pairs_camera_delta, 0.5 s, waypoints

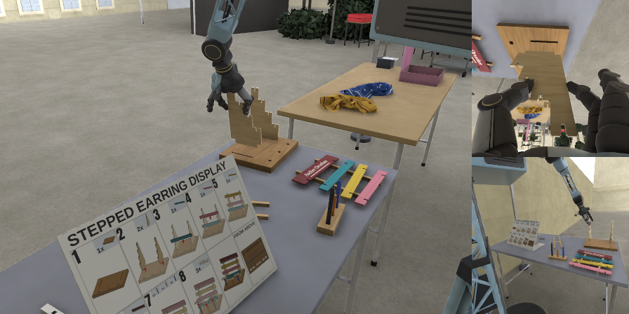R -2 -185 1384, 21 62 76, -87 -24 43, 60, tips 0 -43 176, 30 97 176, 0 40 178, -30 97 176. Base. Camera 662, 1 -90 -44

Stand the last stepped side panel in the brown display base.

position x=-1 y=+10 z=+26 rotation rx=+1.2 ry=-0.6 rz=-0.6 grip=-15 thumb thumb_x=+0 thumb_y=+22 thumb_z=-5 index index_x=+0 index_y=+0 index_z=+0 middle middle_x=+0 middle_y=-34 middle_z=-10 ring ring_x=+0 ring_y=+0 ring_z=+0 | base forward=+0 left=+0 turn_left=+0.0
